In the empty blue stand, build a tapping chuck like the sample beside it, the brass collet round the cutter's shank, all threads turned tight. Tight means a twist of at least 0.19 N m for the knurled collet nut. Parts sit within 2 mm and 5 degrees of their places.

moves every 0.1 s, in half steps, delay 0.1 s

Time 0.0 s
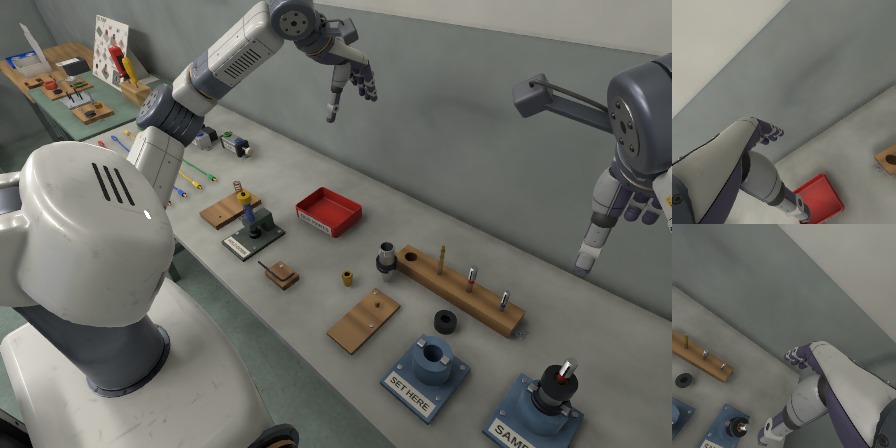C542 R567578326500600500571500571096t515488623i521606624m504606625r487607622l472604602e558574239 L500582430500600500429500429096t515512623i521394624m504394625r487393622l472396602e413577422

hold
R500496500 L500496500
R500486500e500486500 L500486500e500486500
R500470500e500470500 L500470500e500470500
R500456500e500458500 L500456500e500458500
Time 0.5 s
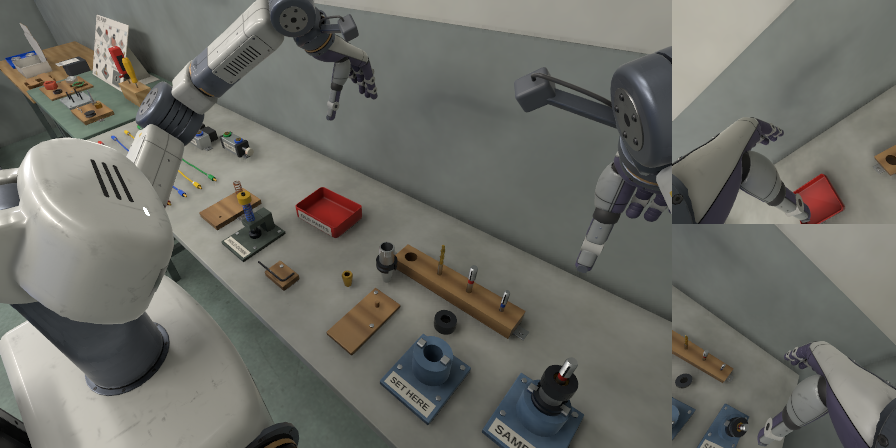C542 R567574326500600500571500571096t515488623i521606624m504606625r487607622l472604602e558571240 L500579430500600500429500429096t515512623i521394624m504394625r487393622l472396602e413574422

R500446498e499452504 L498446500e504452497
R500450500e498454502 L500450500e502454498
R500456500e500458502 L500456498e502458500
R500460502e500458500 L500460500e500458500
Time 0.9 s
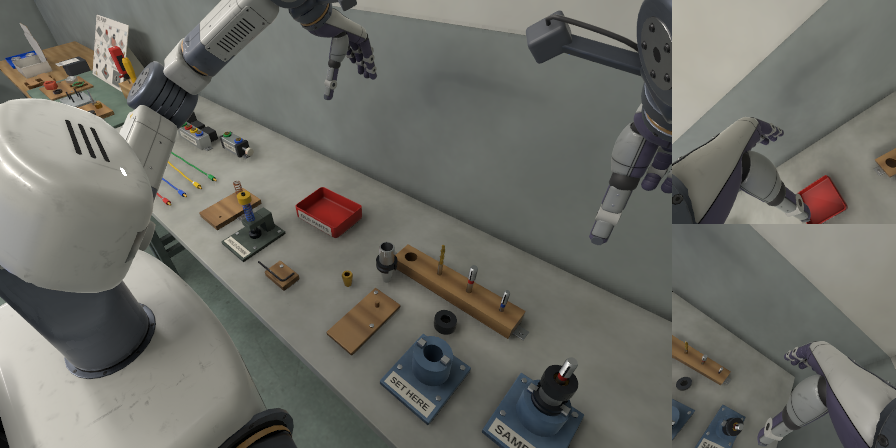C542 R567564326500600500571500571096t515488623i521606624m504606625r487607622l472604602e558562240 L500569430500600500429500429096t515512623i521394624m504394625r487393622l472396602e413565421

R500460500e500458500 L500460500e500458500
R500460500e500460500 L500460500e500460500
R500460500e500460500 L500460500e500460500
R500460500e500460500 L500460500e500460500
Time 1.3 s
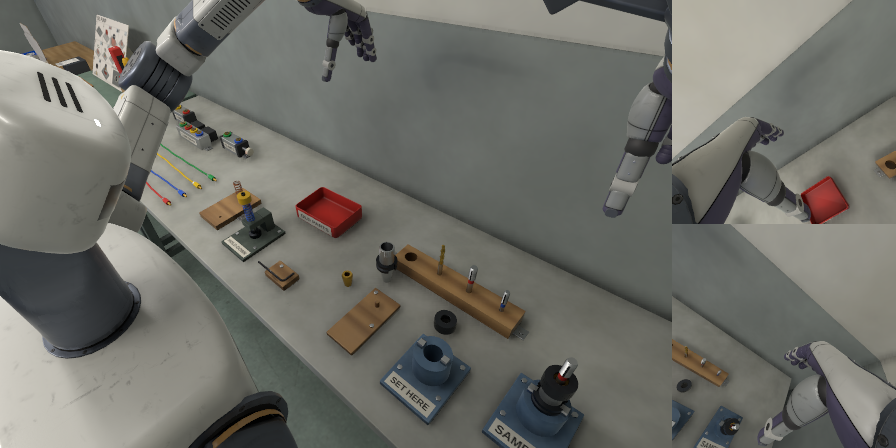C542 R567556326500600500571500571096t515488623i521606624m504606625r487607622l472604602e558553240 L500560430500600500429500429096t515512623i521394624m504394625r487393622l472396602e413556421

R500462500e500460500 L500460500e500460500
R500462500e500462500 L500462500e500462500
R500466500e502464498 L500466500e498462502
R500476500e501468496 L500476500e496468503
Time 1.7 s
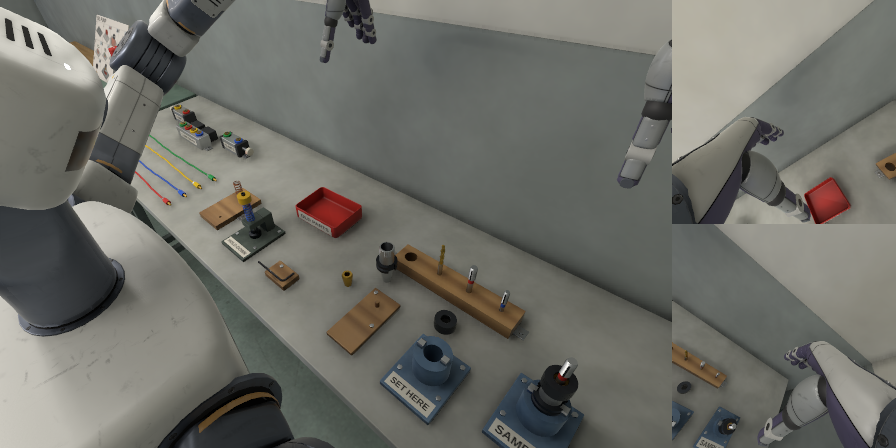C542 R567548326500600500571500571096t515488623i521606624m504606625r487607622l472604602e558547240 L500553430500600500429500429096t515512623i521394624m504394625r487393622l472396602e413550421

R500490500e501482496 L500490500e496484503
hold
hold
hold
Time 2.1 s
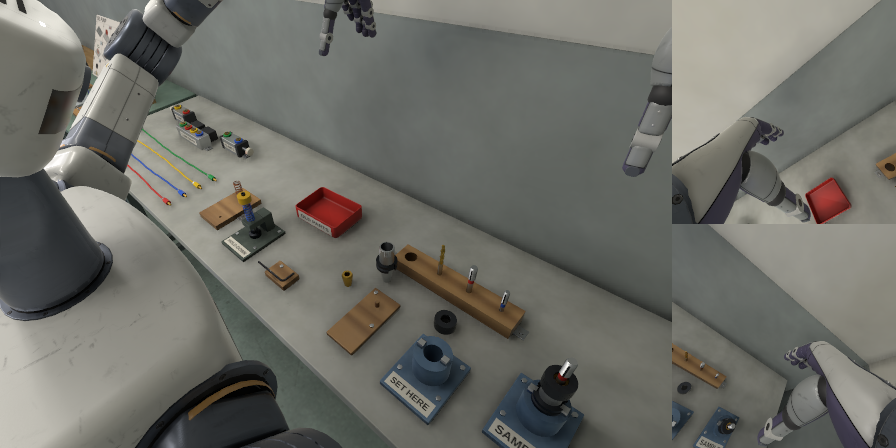C542 R567547326500600500571500571096t515488623i521606624m504606625r487607622l472604602e558543239 L500551430500600500429500429096t515512623i521394624m504394625r487393622l472396602e412546422

hold
hold
hold
Li501500500r500511501l500502501
Li502500500m501500500r500542494l502524507
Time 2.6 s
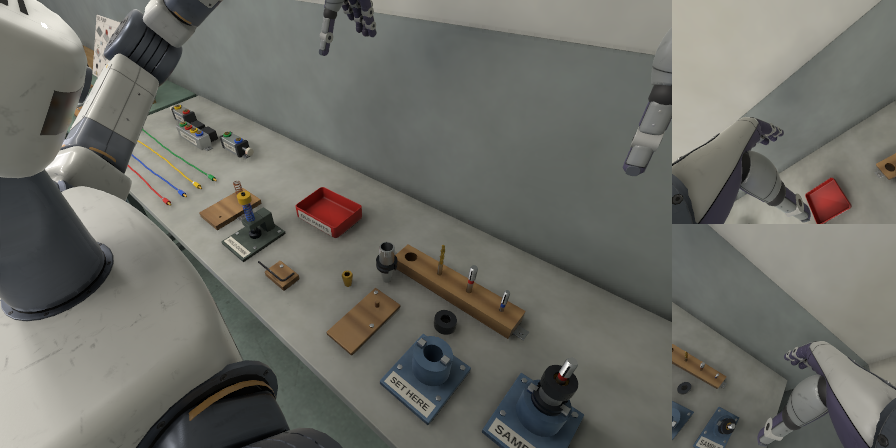C542 R567546326500600500571500571096t515488623i521606624m504606625r487607622l472604602e558543239 L500551430500600500429500429096t515512623i521394624m504394625r487393622l472396602e412546422

Lm502500500r502564467l506554496
Li502500500r503553448l507562468
Lr502525452l504540454
Ll502514464
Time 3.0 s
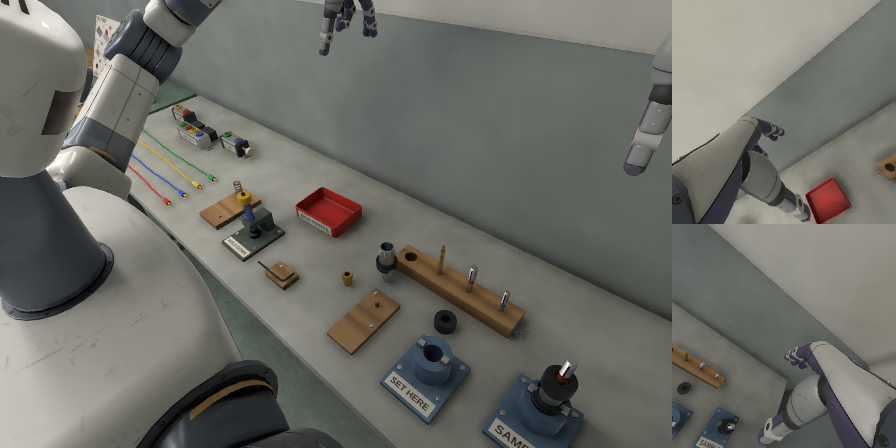C542 R567546326500600500571500571096t515488623i521606624m504606625r487607622l472604602e558543239 L500551430500600500429500429096t515512623i523395624m506394625r490460582l478458588e413546422

hold
Lt500499500i500501500m500501500r500500497l501499493
L503512493500506500500t500488501i500515501m500512500
L505530485500514500500
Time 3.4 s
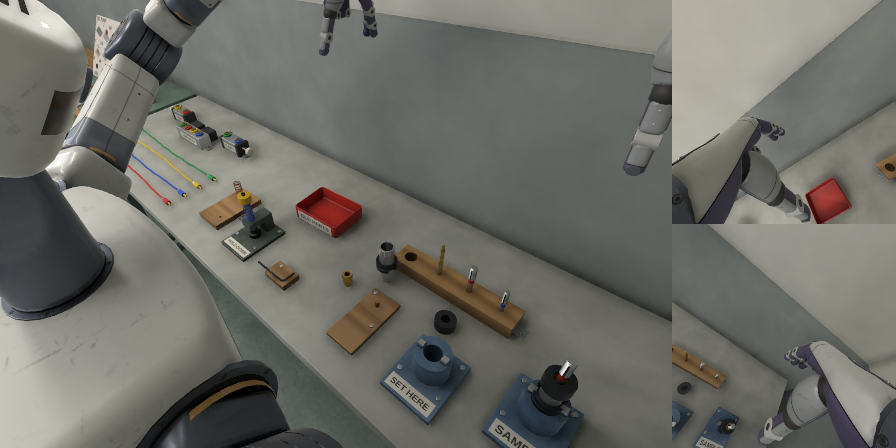C542 R567546326500600500571500571096t515488623i521606624m504606625r487607622l472604602e558543239 L500551430500600500429500429096t515511623i524396625m506394625r490460566l479461561e412547422

L509556472500522500500t500485501i500513500m500512500
L513576461500528500500t500487500i500511500m500512500
L516590454500530500500t500486500i500512500m500512500
L517594452500530500500t500488500i500506500m500512500e486548513
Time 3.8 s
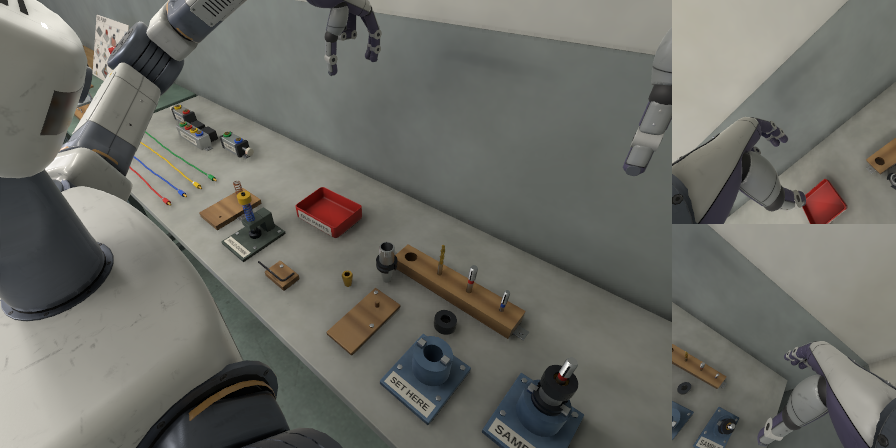C542 R567546326500600500571500571096t515488623i521606624m504606625r487607622l472604602e558543239 L502561425500600500420500440071t515496624i524412625m506409625r490460566l479461559e411553424

L517596450500530500500t500495500i500505500m500505500e488544511
L516596448498532500500t500497500i500503500m500505500e489544508
L516598448498532500500t500498500m500502500
L517598450500530500500t501487498i499507499m500507498r500500498l500500498
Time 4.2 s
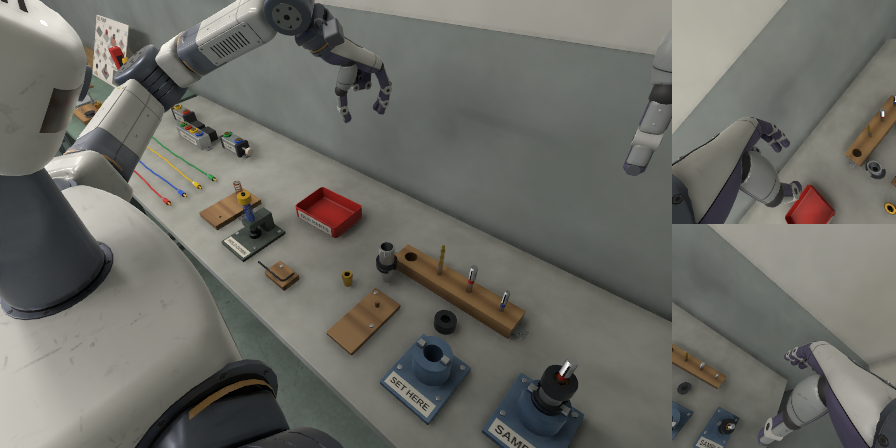C542 R567547326500600500571500571096t515488623i521606624m504606625r487607622l472604602e558543239 L506584413500600500408500462050t515485624i524421625m506420625r490460566l479461559e408565426

L517598450500530498500t500495500i500503500m500503500r501500500l500501500
L517598450500532498500t500502500i500499500m501500500r500500501l500500501
L517596450498532500500
L517596450498530500500
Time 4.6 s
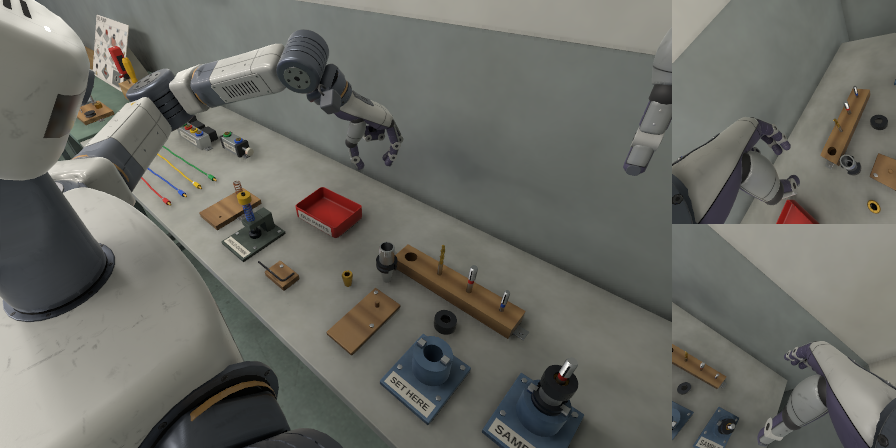C542 R567546326500600500571500571096t515488623i521606624m504606625r487607622l472604602e558543239 L509602404500600500402500480040t515479624i523425625m506424625r490460565l479461559e409573427

L515594452500530500500e514542497
L516588454500530500500e512538498
L513578461500530500500
L510568469500530500500
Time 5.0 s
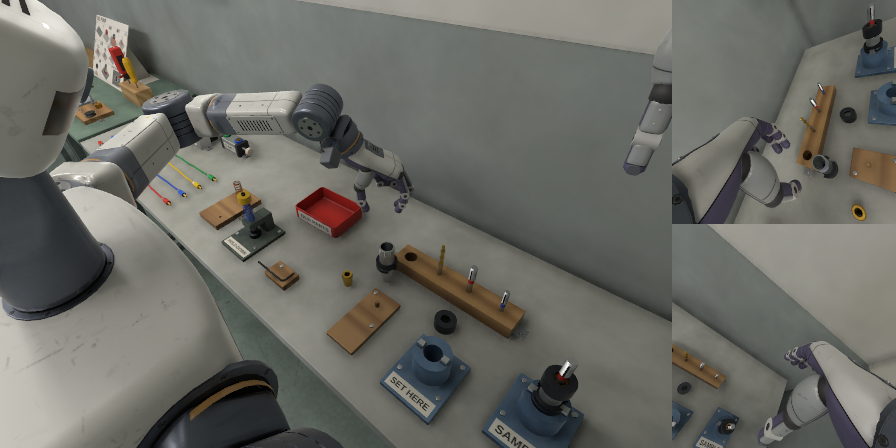C542 R567546326500600500571500571096t515488623i521606624m504606625r487607622l472604602e558543239 L512621394500600500400500502047t515484624i524422625m507422625r490460566l478461560e412582427

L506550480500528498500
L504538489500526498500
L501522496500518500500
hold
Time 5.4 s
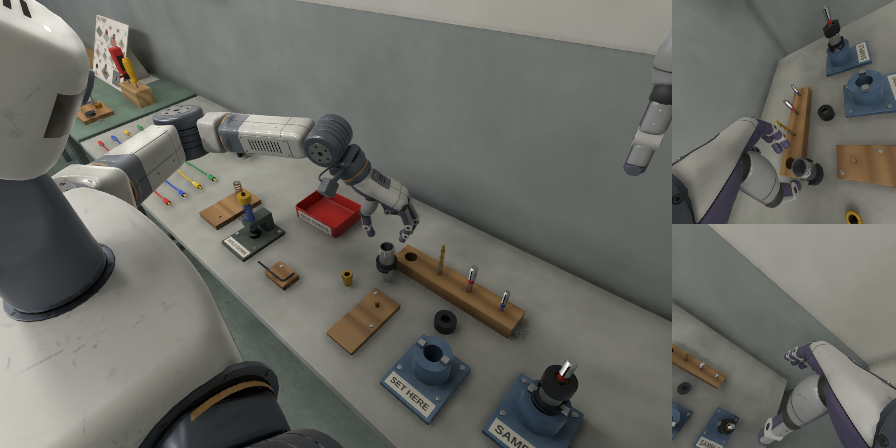C542 R567546326500600500571500571096t515488623i521606624m504606625r487607622l472604602e558543239 L514633389500600500403500524047t515484624i524422625m507422625r490460566l478461560e414589426

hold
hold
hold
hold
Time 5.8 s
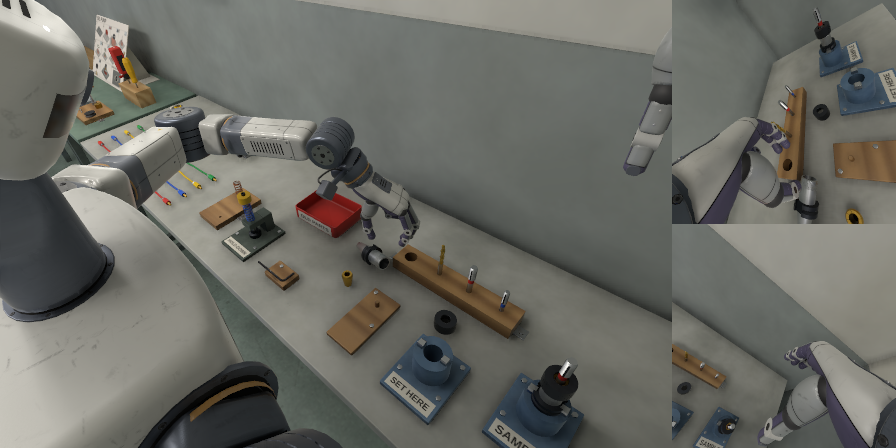C542 R567546326500600500571500571096t515488623i521606624m504606625r487607622l472604602e558543239 L514634389500600500403500526047t515484624i524422625m507422625r490460566l478461560e414589426

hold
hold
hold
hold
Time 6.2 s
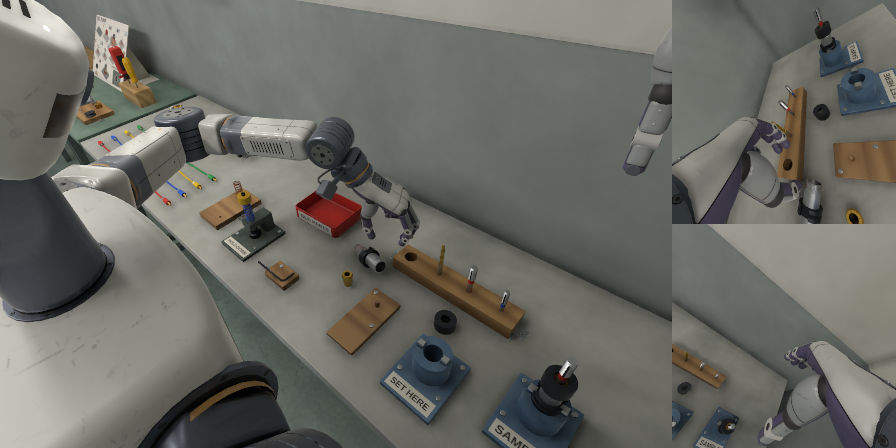C542 R567546326500600500571500571096t515488623i521606624m504606625r487607622l472604602e558543239 L514633389500600500403500526047t515484624i524422625m507422625r490460566l478461560e414589426

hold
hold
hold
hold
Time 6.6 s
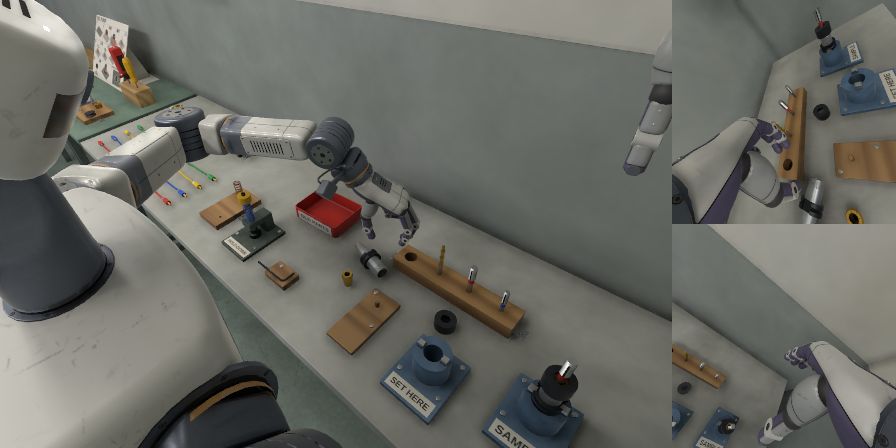C542 R567546326500600500571500571096t515488623i521606624m504606625r487607622l472604602e558543239 L514633389500600500403500526047t515484624i524422625m507422625r490460566l478461560e414589426

hold
L495504505508492498500t500503500i500497500m500498500
L490508512516484497500t500504500i500496500m500496500
L485510519522476496500
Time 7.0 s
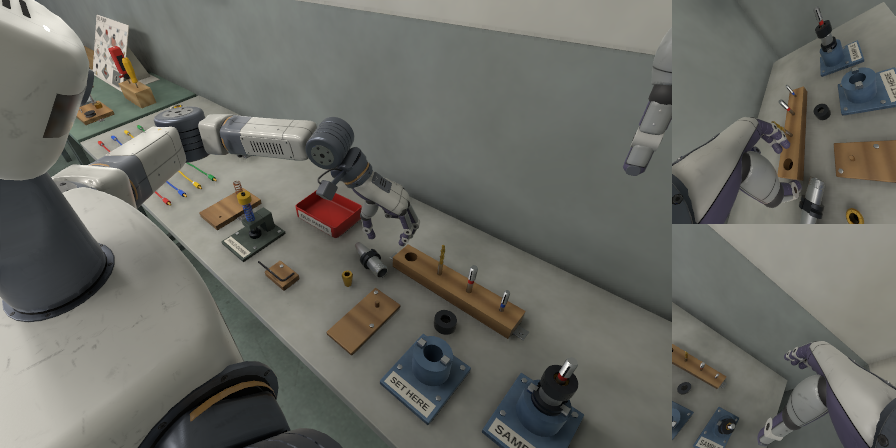C542 R567546326500600500571500571096t515488623i521606624m504606625r487607622l472604602e558543239 L513634390500600504403500522050t515485624i524421625m507421625r490460566l478461560e413589426

L482512522526474495500
L479516528528472497500
L478518533528472499500
L476522533529472501500
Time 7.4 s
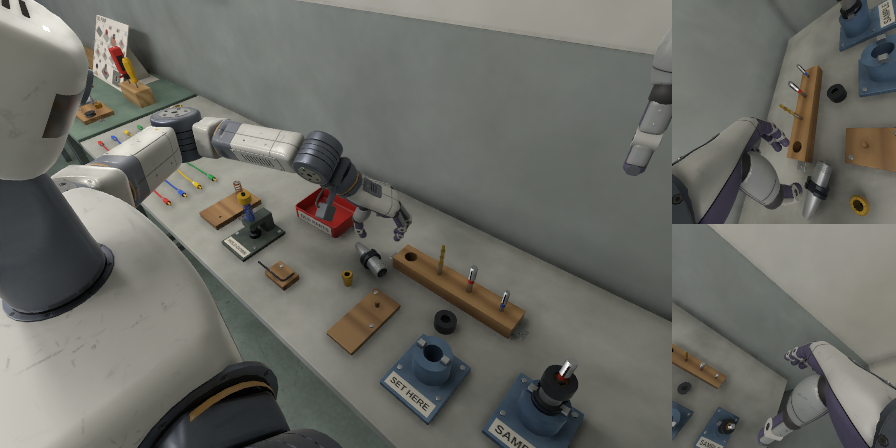C542 R567546326500600500571500571096t515488623i521606624m504606625r487607622l472604602e558543239 L510636394501598519400500506055t515488624i524418625m507418625r490460566l478461560e412589426

L477522531527472501500
L481524526527472503500
L486524523527472505500
L491526516528472507500e545510491
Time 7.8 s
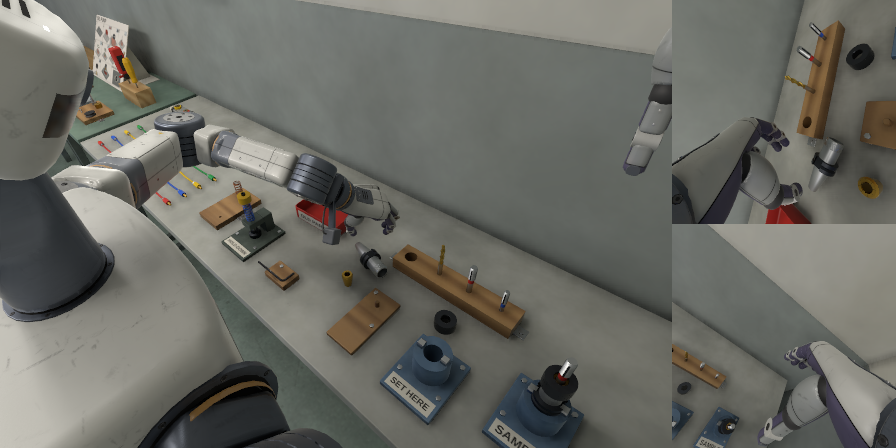C542 R567546326500600500571500571096t515488623i521606624m504606625r487607622l472604602e558543239 L505641402494592540401500483055t515488624i524418625m507418625r490460566l478461560e415592425

L494526511528472507500
L497524507526472509500
L498524502525474512500
L502518500522476510500
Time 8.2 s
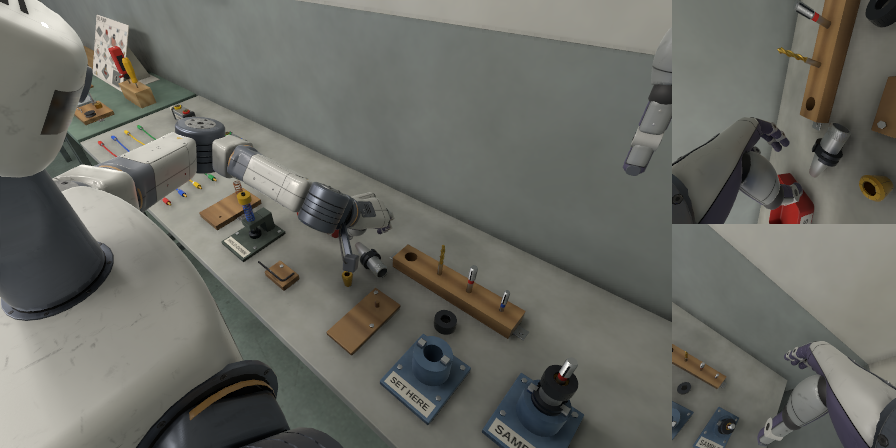C542 R567546326500600500571500571096t515488623i521606624m504606625r487607622l472604602e558543239 L503646405479582553407500464055t515488624i524418625m507418625r490460566l478461560e427596422

L504512499520480508500
L502508500511488506500
hold
hold
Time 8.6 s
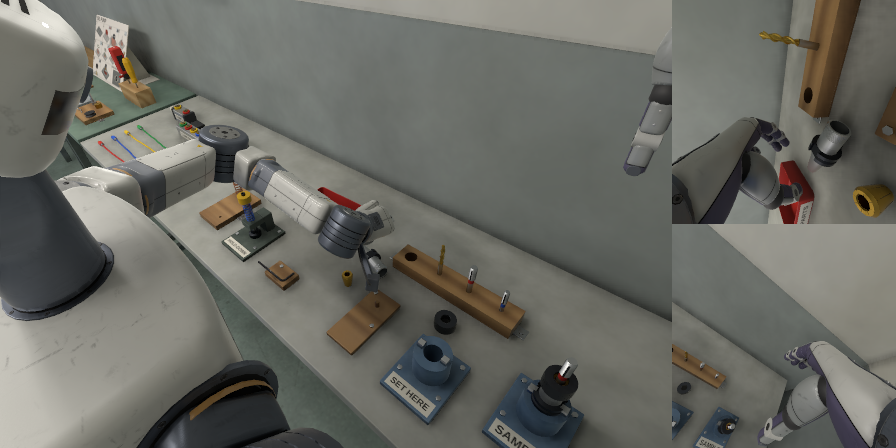C542 R567546326500600500571500571096t515488623i521606624m504606625r487607622l472604602e558543239 L503648405469575559411500453055t515488624i524418625m507418625r490460566l478461560e433598419

hold
L500514500500500500500
L500530498500498500500
L498538498
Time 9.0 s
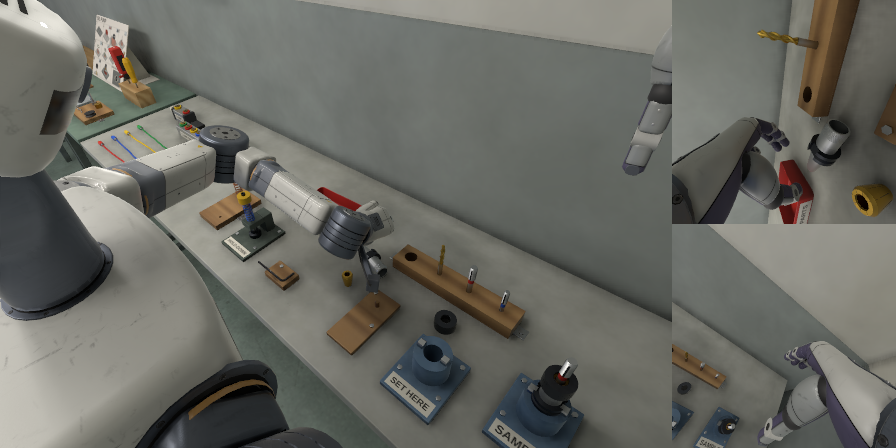C542 R567546326500600500571500571096t515488623i521606624m504606625r487607622l472604602e558543239 L503650405469575559412500453055t515488624i524418625m507418625r490460566l478461560e433599418

L500538500e501512496
L500538500
L500534500
L500526500
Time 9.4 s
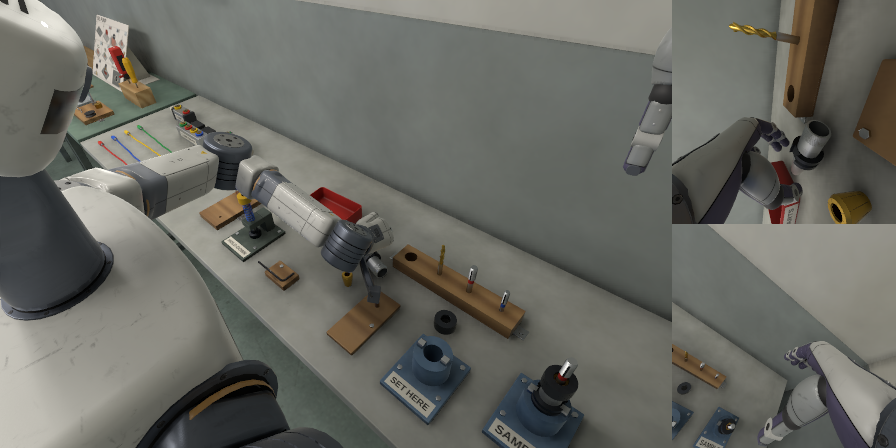C542 R567546326500600500571500571096t515488623i521606624m504606625r487607622l472604602e558543239 L503658405468574559412500452055t515488624i524418625m507418625r490460566l478461560e434602417

L500520500
hold
L500504500
hold
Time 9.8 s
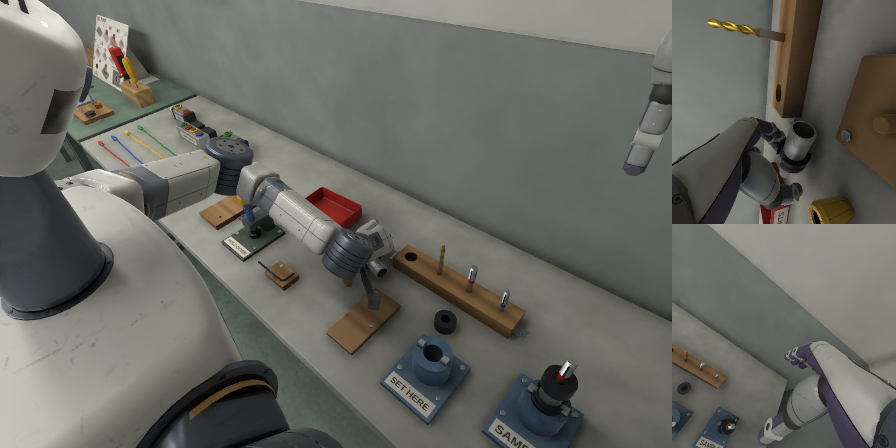C542 R567546326500600500571500571096t515488623i521606624m504606625r487607622l472604602e558543239 L503661405468575559412500453055t515488624i524418625m507418625r490460566l478461560e434604417

L500500500t500494500i500505500m500505500
hold
Li500505500
Lt500496500i500505500m500505500
Lt500497500i500505500m500505500
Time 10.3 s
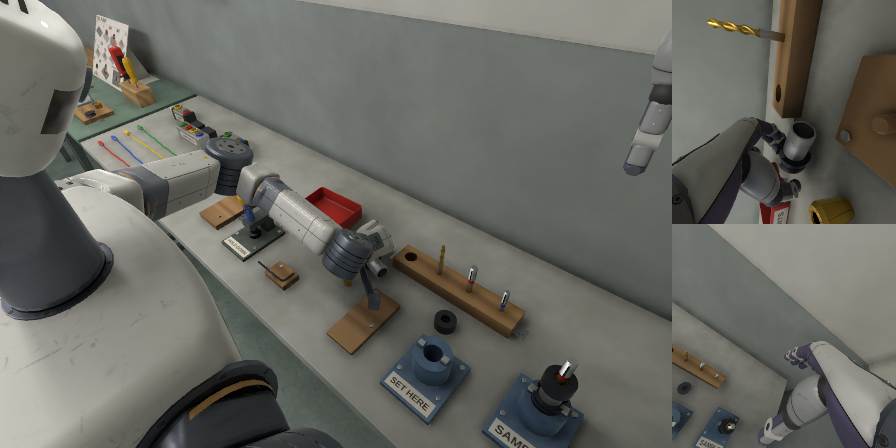C542 R567546326500600500571500571096t515488623i521606624m504606625r487607622l472604602e558543239 L503661405468575559412500452045t515483624i524423625m507423625r490460566l478461560e434604417

Lt500497500i500505500
Lt500497500i500505500m500505500
Lt500496500i500505500m500505500
Lt500496500i500505500
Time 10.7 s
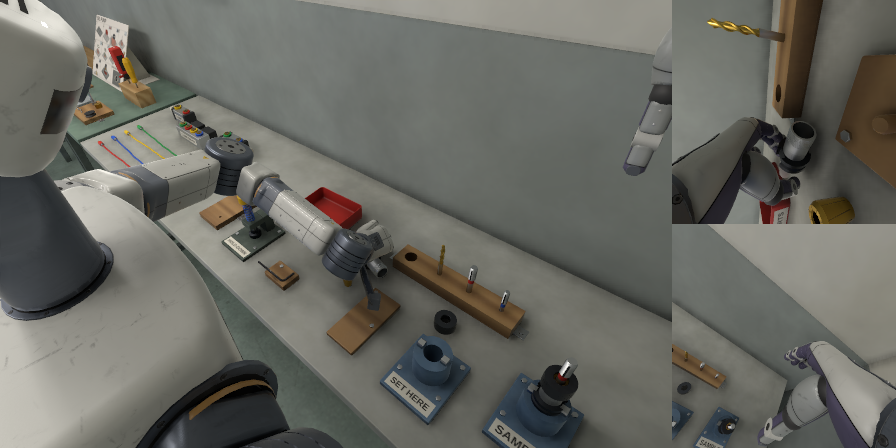C542 R567546326500600500571500571096t515488623i521606624m504606625r487607622l472604602e558543239 L503661405468575559412500453035t515479624i524430625m507429625r490460566l478461560e434604417

Lt500496500i500505500m500505500
Lt500496500i500505500m500505500
Lt500496500i500499500m500505500
Lt500496500m500505500
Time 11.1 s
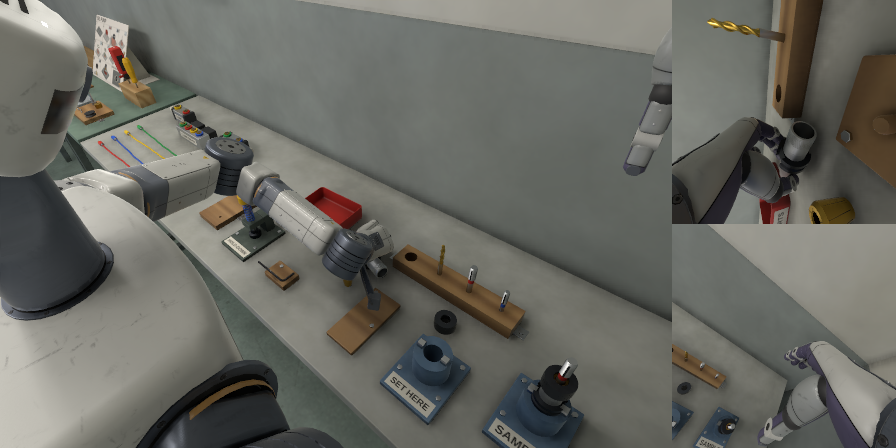C542 R567546326500600500571500571096t515488623i521606624m504606625r487607622l472604602e558543239 L503661405468575559412500452026t515475624i524434626m507434625r490460566l478461560e434604417

Lt500501500i500498500m500505500
Lt500499500i500502500m499500500
Lt500492498i499506499m499503498r500500499l501500498
Lt501482496i499509498m499506497r500500497
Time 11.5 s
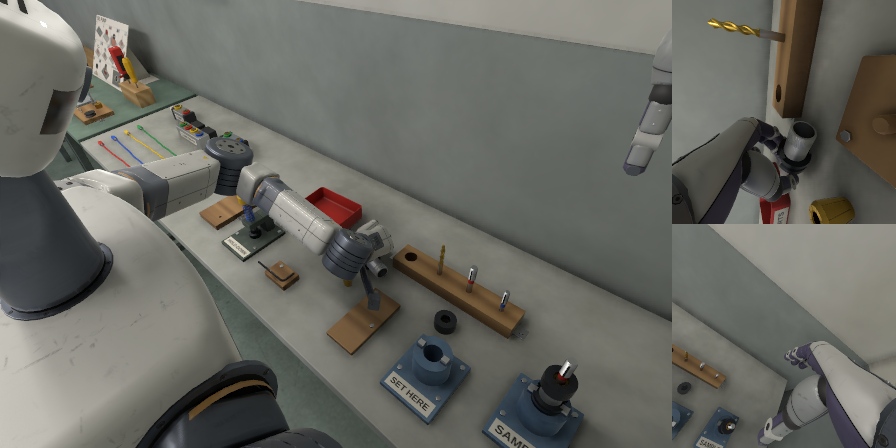C542 R567546326500600500571500571096t515488623i521606624m504606625r487607622l472604602e558543239 L503661405468575559412500452025t515475625i524433626m506437626r490460566l478461560e434604417

Lt502479494i499510497m500508496l501500497
Lr500500497
Lt502481494i499510497m500510496r500500497l501500497
Lr500500497
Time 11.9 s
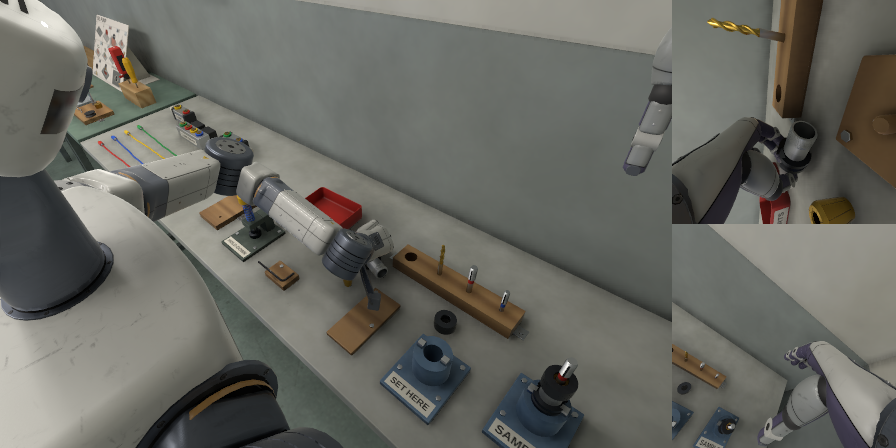C542 R567546326500600500571500571096t515488623i521606624m504606625r487607622l472604602e558543239 L503661405468575559412500452020t515471624i524435625m506438624r490460563l479461557e434604417

Lm499509497r500500497l500500498
Lr500500497l500500498
hold
L495500505500496500500r500499497l500499498
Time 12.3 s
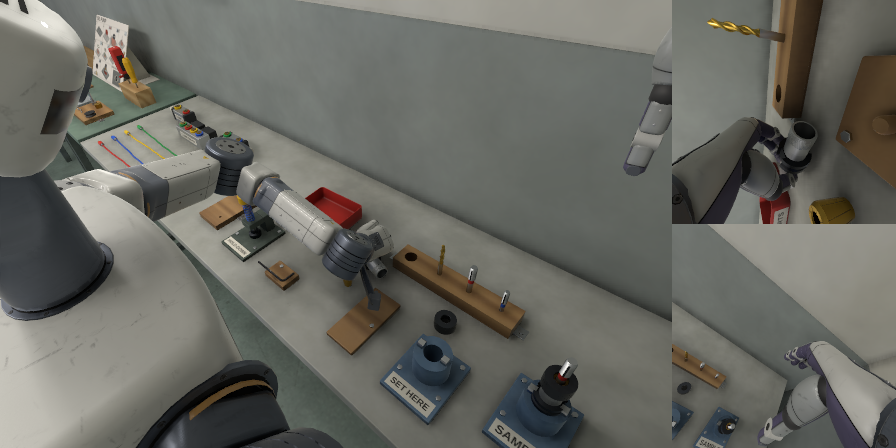C542 R567546326500600500571500571096t515488623i521606624m504606625r487607622l472604602e558543239 L503661405468575559412500452020t515471624i524435625m506438625r490460559l479461554e434604417

L492500510500492500500
L487500517500488500500
L484500521500486500500r500499499l500499498
L482500524500486500500
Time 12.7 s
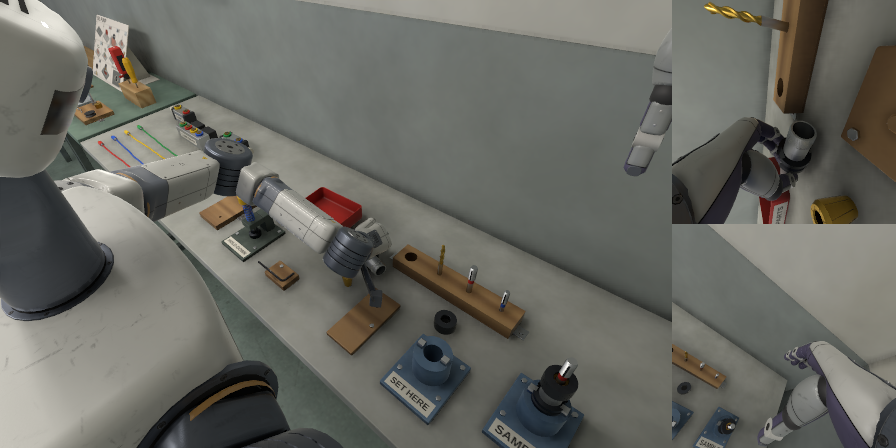C542 R567546326500600500571500571096t515488623i521606624m504606625r487607622l472604602e558543239 L500661408464575556416500446019t515471624i524435625m506439625r490459557l478459552e432604417

L482500522500484500500
L483500520500486500500r499499499
L485500517500488502500
L490500514502492502500
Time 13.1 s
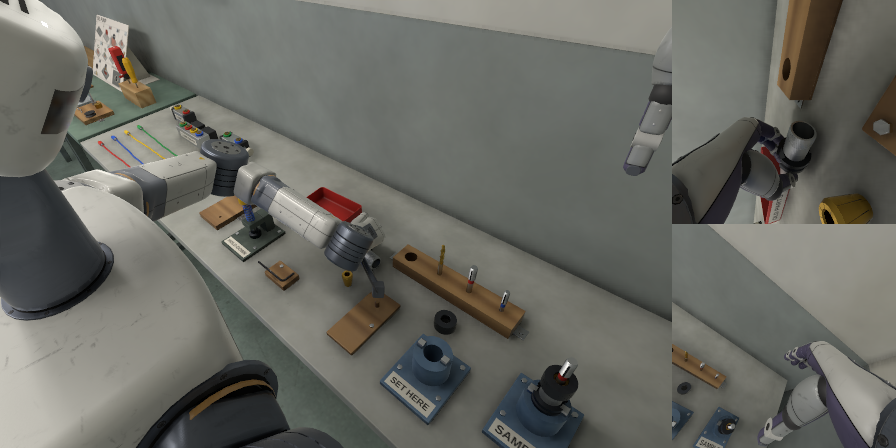C542 R567546326500600500571500571096t515488623i521606624m504606625r487607622l472604602e558543239 L497661412458574552422500438019t515471624i524435625m506439625r490458556l478459551e431605417

L494500509502494500500t501485496i499507498m500506498r500499500
Lt500495499i500502500m500502500
Lt500501500i500499500m500499500r500501500
Lt500503500i500497500m500497500r500501500
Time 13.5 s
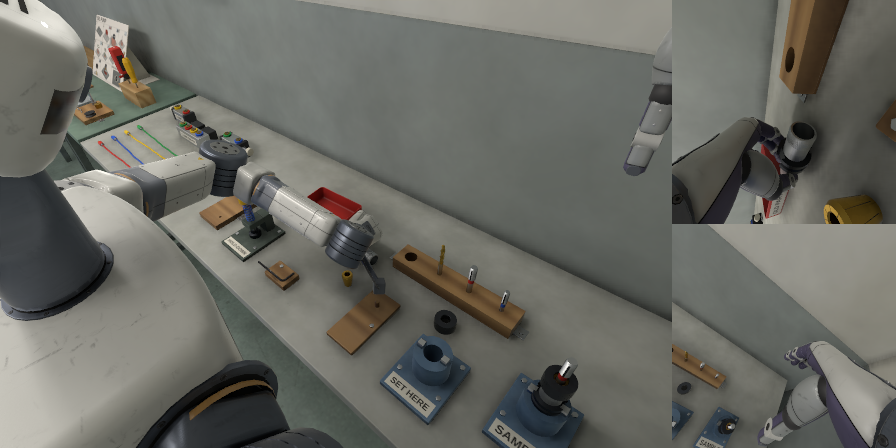C542 R567546326500600500571500571096t515488623i521606624m504606625r487607622l472604602e558543239 L496661413457574552423500436022t515473624i524435625m506438625r490458556l478459551e430605417

Lt500505500i500495500m500495500
Lt500516500i500483500m500482500r500501504l500501503
Li500486500m500482500
Lt500510500r500501508l501502506
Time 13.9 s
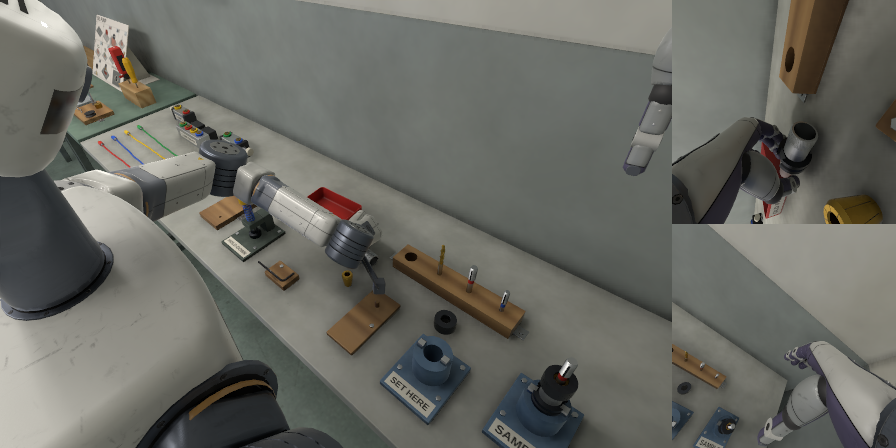C542 R567546326500600500571500571096t515488623i521606624m504606625r487607622l472604602e558543239 L496661413457574552423500436048t515485625i524421625m506423625r490459559l478460553e430605417

Lm500495500l500500504
Ll501500502
Lr500500502l500500502
hold
L500498500r500500501
L502488498l501500502e505488503
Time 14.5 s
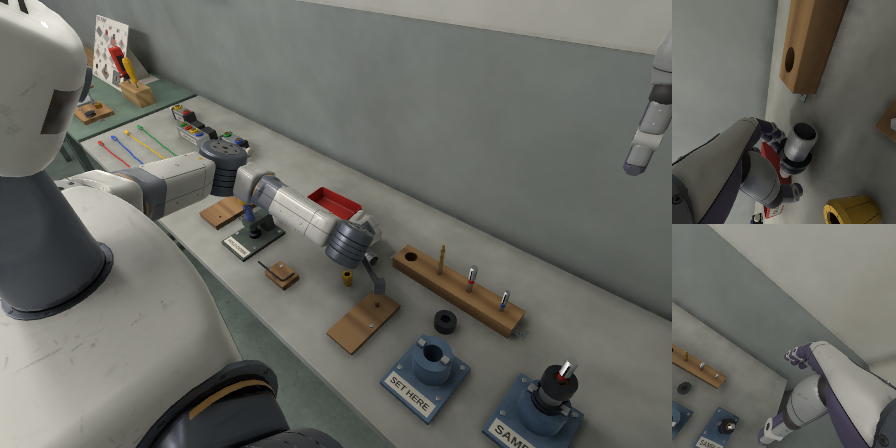C542 R567546326500600500571500571096t515488623i521606624m504606625r487607622l472604602e558543239 L496661413457574552423500436055t515488624i524419625m506418625r490460565l478461558e430605417

L505474495
L513460485
L521456473
L530462464
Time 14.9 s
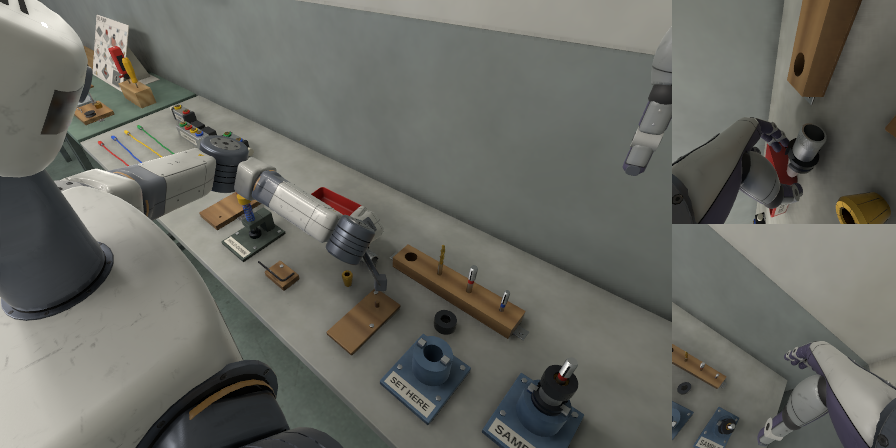C542 R567546326500600500571500571096t515488623i521606624m504606625r487607622l472604602e558543239 L498655411457574552423501436055t515488625i524419625m506418625r490460566l479461560e434602417

L535472459
L532484463
L525492471
L513498483
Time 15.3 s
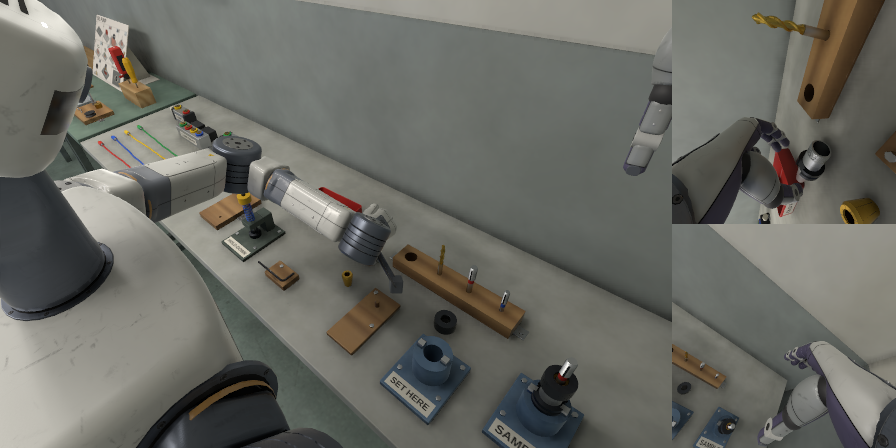C542 R567546326500600500571500571096t515488623i521606624m504606625r487607622l472604602e558543239 L504650403457574552423500436055t515488625i524419625m506418625r490460566l479461560e442602413

hold
hold
hold
hold
L500508498498502500500
